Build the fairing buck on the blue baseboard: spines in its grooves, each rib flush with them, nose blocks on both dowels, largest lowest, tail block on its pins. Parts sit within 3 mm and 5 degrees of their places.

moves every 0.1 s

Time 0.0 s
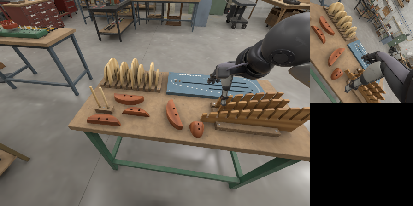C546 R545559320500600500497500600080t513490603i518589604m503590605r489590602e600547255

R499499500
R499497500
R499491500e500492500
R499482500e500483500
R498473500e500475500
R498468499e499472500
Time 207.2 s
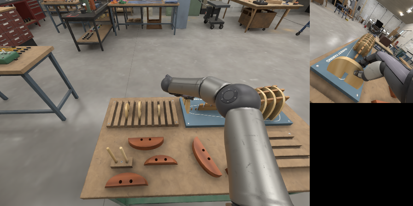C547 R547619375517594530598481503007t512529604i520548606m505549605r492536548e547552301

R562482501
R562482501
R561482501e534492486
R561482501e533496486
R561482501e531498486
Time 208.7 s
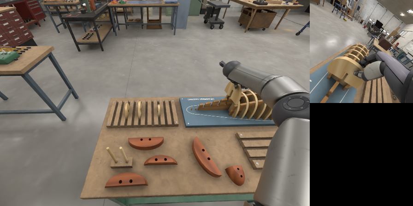C547 R608602378517594530598481503007t512529604i520548606m505549605r492536548e575550289

hold
hold
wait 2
R499501498501500501500
R499503498503501502500
R499505498504502503500
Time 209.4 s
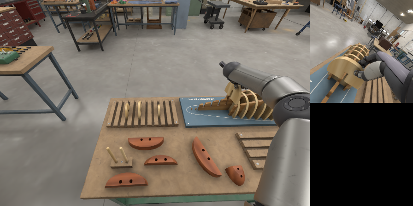C547 R608603378517593531598481503007t512529604i520548606m505549605r492536548e575550289

R499505499504502503500
R499505499504502503500
R499505499504501503500
R499505498
R499505498
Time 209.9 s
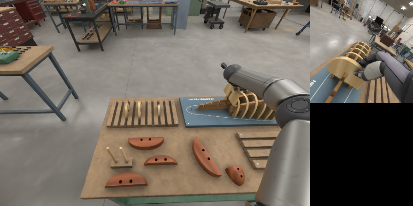C547 R608606378514592536599485499007t512529604i520548606m505549605r492536548e576550288

R499505499t501516494i499490496r500501499
R499506499
R499506499
R499506499t503517494i498492497
R499505499
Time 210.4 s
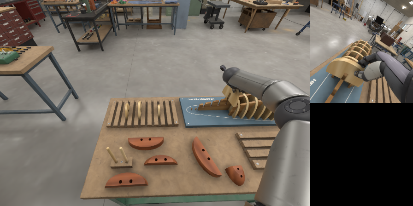C547 R608609378514592536599486499007t511528604i521547605m505549605r492537547e576551289

R499505499
R499505499
R499505499
R499505499
R499505499
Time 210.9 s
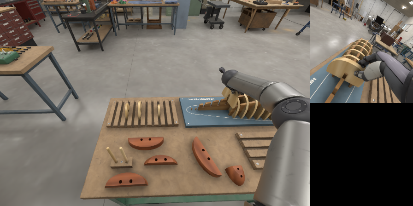C547 R608612378514592536599486499007t511529604i520547606m505549605r492537547e576553289

R499505498
R499505499e502506501
R499506499t504517494
R499506499
R499505498
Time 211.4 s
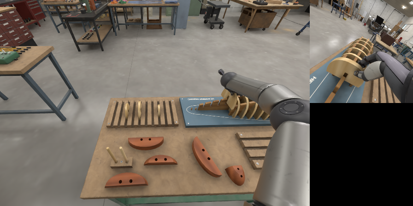C547 R608615378514592536599486499007t511528604i520547606m505549605r492537547e576554290

R498505498
R499505499
R499505499
R499505499
R499505499
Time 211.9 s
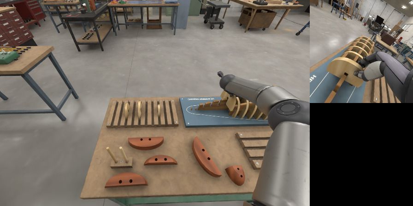C547 R608617378514592536599486499007t511528604i520547606m505549605r492537547e576555290

hold
hold
Rt505517494
hold
hold
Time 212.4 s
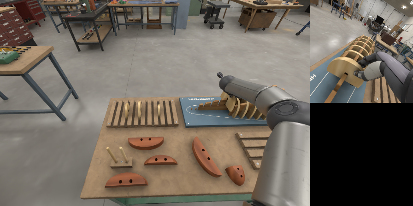C547 R608619378514592536599486499007t512528604i520548606m505549605r492537547e576556290

R498499499500502501500
R498500499501506504500
R498501499501507505500
R499501499
R499501499500502501500
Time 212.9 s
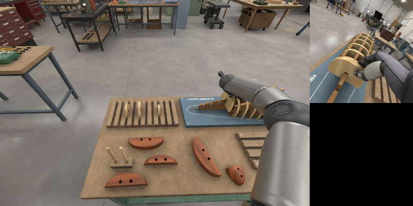C547 R608619378512593536599490493007t513528604i520548606m505548604r492537547e575557291

R499502498
R499502499
R500501499
R501501499
hold
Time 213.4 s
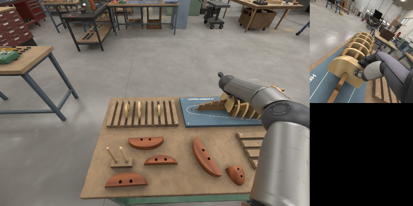C547 R608621378512593535599490493007t513528604i520548606m505548604r492537547e575558292

R500501499
R499501499
hold
R499500499
R499500499
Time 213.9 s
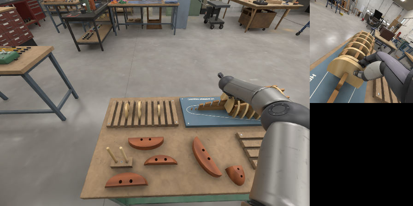C547 R608621378512593535599490493007t513528604i520548606m505548604r492537547e575558292

hold
hold
hold
R499508499
R499517499
R498524499500500498500
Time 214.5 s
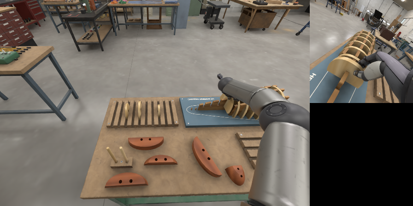C546 R608624378512593536599490493007t513528604i520548606m505548604r492537547e574560293

R498523499500500496500
R498519499500500492500
R498513499501500490500
R498506499501500492500
hold
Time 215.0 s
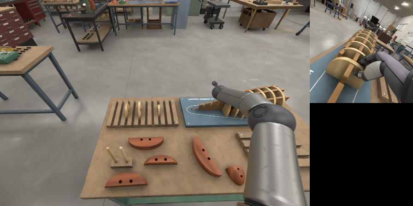C547 R608632378521591536598480493007t513528604i520548606m505548605r492537547e571564295

R499500499
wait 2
Rt502513496i499493498m499495498
Rt501504499i500498499m500498499
Rt500499500i500501500m500501500
Rt500498500i499502500m500502500
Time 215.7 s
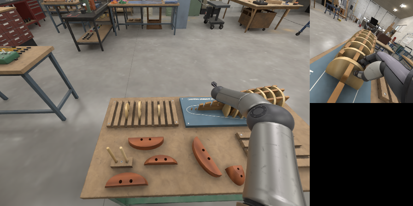C547 R608632378522591536598479493010t512527605i521550606m505550605r492537547e571564296

Rt500497500i499503500m500503500
Rt500496500i500504500m500504500
Rt500495500i500506499m500505500r500499504
Rt500497500
Rr500499504
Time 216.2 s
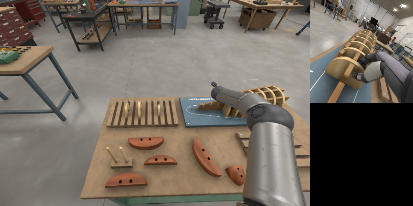C547 R608632378522591536598479493021t512522605i520556605m505555605r492536550e571564296

Rr500499504
R499497498r500499504
R498487496r500499504e507492495
R496476494t500498500i500502500m500503500
R490467494
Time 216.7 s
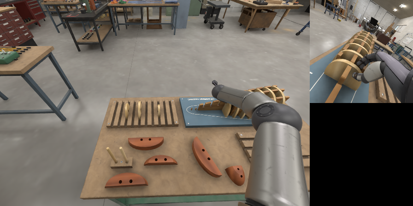C547 R607628377522591536598479493023t512521605i520557605m505557605r492534555e572562294

R481467494
R464476496499499500500
R446487498498498500500
R434495499e479490509
R430498499498498500500e476493510
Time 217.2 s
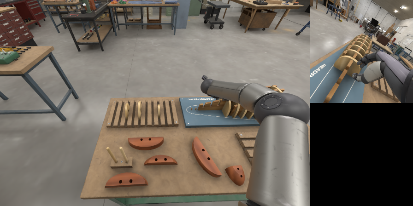C547 R588621376521591535598479495026t512520605i520558605m505559605r492534555e569553294

R430499499498498501500e473496511
R430499499498498501500e469497512
R430499499498498501500e467499512
R430499498498498500500e464501512
R430499498498498500500e463504511
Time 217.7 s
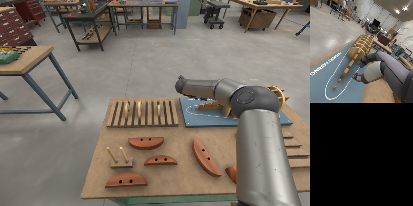C547 R559621376520592533598480498026t512520605i520558605m505559605r492534555e556552299

R430499498498498501500
R430499499498498501500
R430500499498498501500
R432502499498498500500
R438506498498498500500e458520504
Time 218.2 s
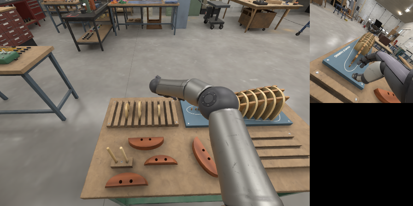C547 R529621375518593531598480502026t512520605i520558605m505559605r492534555e537555302

R454515498
R472523499
R488520499
hold
hold
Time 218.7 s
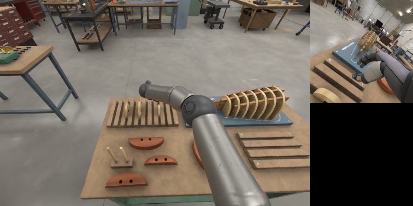C547 R520628375518594530598480503026t512520605i520558605m505559605r492534555e528564303

hold
hold
B500504500
B500514500
R498499499 B499528499
B499542499
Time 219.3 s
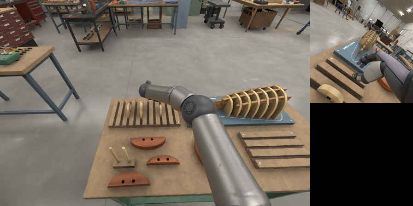C547 R519628375517594530598481503026t512520605i520558605m505559605r492534555e525564303

B499553499
B499559498
B499560498
B499557499
B499550499
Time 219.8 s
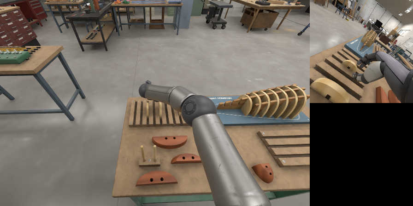C547 R520628375518594530598480503026t512520605i520558605m505559605r492534555e528564303

B499539499
B500525499
B500510500
hold
hold
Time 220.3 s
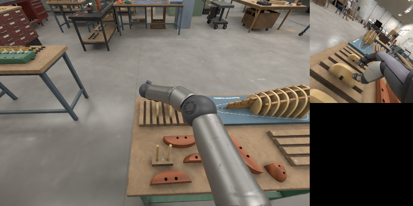C547 R520628375518594530598480503026t512520605i520558605m505559605r492534555e529564303

hold
R497499499500499500500
hold
hold
hold
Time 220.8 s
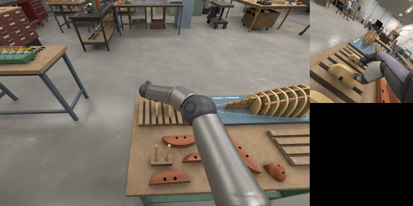C547 R520628375518594530598481503026t512520605i520558605m505559605r492534555e528563303

R502507499
R503516499
R503523499
R502524499
R501521499
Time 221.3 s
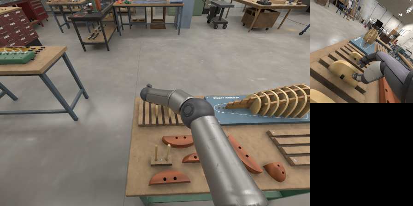C547 R521635375517594530598481503026t512520605i520558605m505559605r492534555e527567303

R500517498
R499509499
R499504499
R499500499
Rt500505500i500497500m500496500
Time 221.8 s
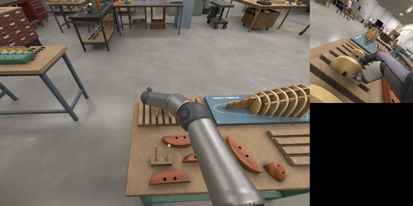C547 R521639375517594530598481503026t512520605i520558605m505559605r492534555e526571304

Rt500506500i500496500
Ri500496500m500496500
Rt500505500i500496500m500495500
Rt500504500i500496500
Rt500505500i500496500m500495500
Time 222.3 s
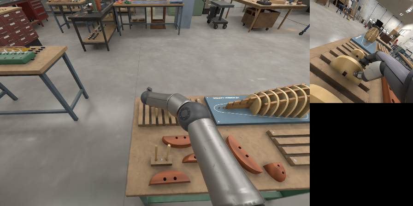C547 R521639375517594530598481504012t512527605i520553605m505552605r492534555e526571304

Rt500505500i500495500m500495500
Rt500500499i500499500m500495500
Rt501505498i499498499m500499499
Rt501512495i499496498m500497497r500500498
Rt502519493i498493497m499495496
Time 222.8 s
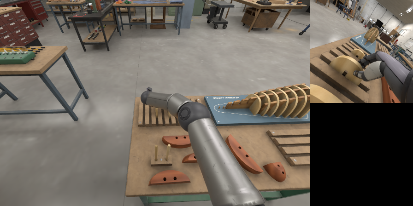C547 R521639375517594530598481503009t512529604i520551605m505550605r492534555e526571304

Rm499493497r500500498
Rr500500498
Rt502515495r500500498
Ri499492498r500500498
Rr500500498
hold
Rr500500498
hold
Rr500500498
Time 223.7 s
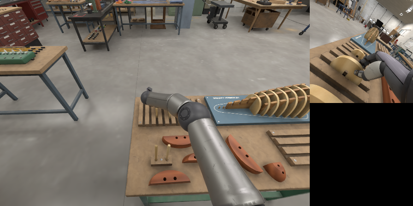C547 R521639375517594530598481503007t512530604i519550605m505550605r492534549e526571304

hold
R500499499
Rt501515494r500501499
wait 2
R500488499
R500477499r500501499
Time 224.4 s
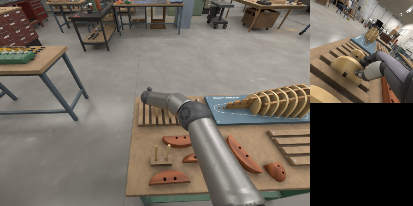C547 R521638375517594530598481503007t512530604i519551605m505550605r492535548e527570303

R501464499
R505460499e512474499
R521463499e525472498
R540471500
R556479502
